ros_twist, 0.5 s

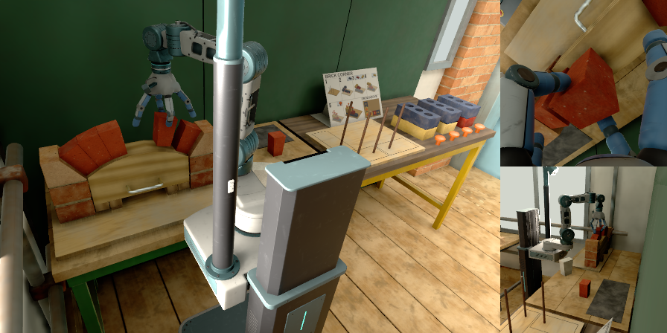R 448 135 293, 0 0 -100, 100 -1 0, 50, tips 0 -34 157, 98 0 156, 0 35 157, -97 0 156. Base. Camera -562 424 783, 71 -45 -55, -50 -86 7

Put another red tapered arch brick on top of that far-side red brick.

twist: {linear: {x: 0.000, y: -0.052, z: -0.031}, angular: {x: 0.00, y: 0.00, z: 0.00}}
gripper: {position: 0.035}
thumb: {thumb_x: 0.000, thumb_y: 0.000, thumb_z: 0.000}
index: {index_x: 0.000, index_y: 0.000, index_z: 0.000}
middle: {middle_x: 0.000, middle_y: 0.000, middle_z: 0.000}
ring: {ring_x: 0.000, ring_y: 0.000, ring_z: 0.000}
cmd_vel: {linear: {x: 0.000, y: 0.000}, angular: {z: 0.000}}
